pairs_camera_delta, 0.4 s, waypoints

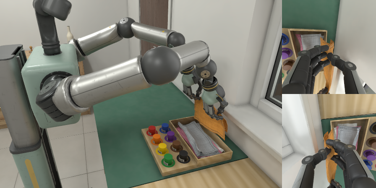R 331 85 931, 38 77 52, -88 47 -4, 0, tips 0 -3 142, 23 2 144, 0 14 148, -23 2 144. L 280 6 1091, 38 77 52, 88 -47 4, 0, tips 0 3 142, 23 -10 143, 0 -13 148, -23 -2 144. Base. Camera 721, -2 -89 -46

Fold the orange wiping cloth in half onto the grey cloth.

R: position x=+1 y=+2 z=-3 rotation rx=+0.2 ry=+0.0 rz=+0.1 grip=+1 thumb thumb_x=+0 thumb_y=+10 thumb_z=-5 index index_x=+0 index_y=+0 index_z=+0 middle middle_x=+0 middle_y=-14 middle_z=-5 ring ring_x=+0 ring_y=-1 ring_z=+0 | L: position x=+1 y=+2 z=-3 rotation rx=+0.2 ry=+0.0 rz=+0.1 thumb thumb_x=+0 thumb_y=-10 thumb_z=-5 index index_x=+0 index_y=+0 index_z=+0 middle middle_x=+0 middle_y=+14 middle_z=-5 ring ring_x=+0 ring_y=+2 ring_z=-1 | base forward=+0 left=+0 turn_left=+0.0
